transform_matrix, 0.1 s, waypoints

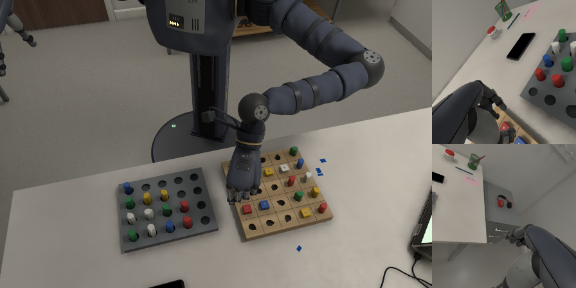R 475 -294 1062, 0 0 -100, 100 0 0, 96, tips 15 -12 123, 21 106 124, 4 106 125, -13 107 122, -28 104 102. L 544 278 831, 0 0 -100, -100 -9 0, 19, tips 15 -23 124, 15 -71 125, 6 -43 74, -10 -41 64, -22 -40 57. Camera 944 346 1526, -60 -18 -78, -30 96 1
right matrix: 0.001 1.000 -0.001 0.475 1.000 -0.001 0.000 -0.294 0.000 -0.001 -1.000 1.062; gripper: 0.096; thumb: 0.015 -0.012 0.123; index: 0.021 0.106 0.124; middle: 0.004 0.106 0.125; ring: -0.013 0.107 0.122; little: -0.028 0.104 0.102
left matrix: 0.087 -0.996 -0.003 0.544 -0.996 -0.087 0.000 0.278 -0.001 0.003 -1.000 0.831; gripper: 0.019; thumb: 0.015 -0.023 0.124; index: 0.015 -0.071 0.125; middle: 0.006 -0.043 0.074; ring: -0.010 -0.041 0.064; little: -0.022 -0.040 0.057

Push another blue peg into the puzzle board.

right matrix: 0.001 1.000 -0.002 0.475 1.000 -0.001 0.001 -0.294 0.001 -0.002 -1.000 1.062
left matrix: -0.207 -0.978 0.002 0.607 -0.978 0.207 -0.004 0.202 0.004 -0.003 -1.000 0.831; gripper: 0.018; index: 0.015 -0.070 0.125; middle: 0.006 -0.044 0.074; ring: -0.010 -0.040 0.066; little: -0.021 -0.040 0.058
